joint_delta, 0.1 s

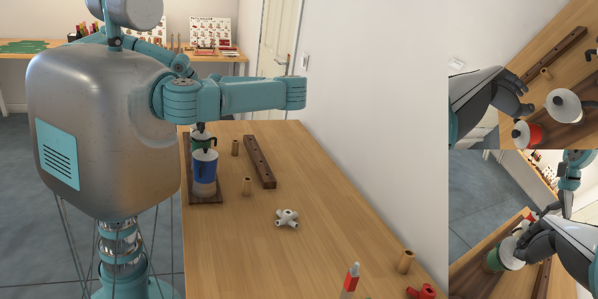R joints 97 37 -103 128 54 -54 52, 387 -34 989, 0 0 -100, 62 78 0, 10, tips 16 32 124, 21 57 125, 4 57 125. L joints 102 31 -110 92 81 -38 23, 550 74 983, -1 0 -100, -71 71 0, 30, tips 16 -24 124, 21 -69 125, 4 -70 125. Torso joints 341. Base. Camera -525 -756 1532, 73 49 -48, 58 -81 5

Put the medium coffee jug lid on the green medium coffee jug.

R492500497500489501503490t500510497i500493498m500496499 L500500500500500500500501t500500500i500500500m500500500 B500500500
